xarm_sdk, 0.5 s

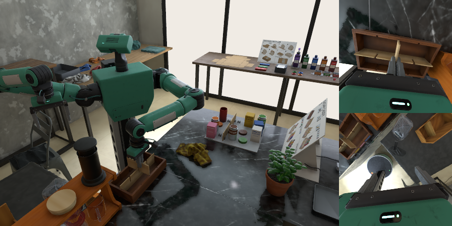R 384 -430 355, 0 0 -100, 0 -100 0, 110. L 549 -122 99, -1 1 -100, 48 -88 -1, 3. Base. Camera 1383 -400 863, -77 41 -49, 49 87 -3
right.set_servo_cartesian([384.0, -429.5, 354.9, -179.9, 0.1, 0.0])
right.set_gripper_position(850)
left.set_servo_cartesian([548.8, -122.5, 98.8, -179.3, 0.0, 28.9])
left.set_gripper_position(21)
base.move(0.0, 0.0, 0.0)

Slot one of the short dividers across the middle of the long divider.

right.set_servo_cartesian([383.8, -429.4, 355.1, -180.0, 0.1, 0.0])
left.set_servo_cartesian([548.8, -121.0, 89.6, -179.3, 0.0, 28.9])
left.set_gripper_position(1)
base.move(0.0, -0.1, 0.0)
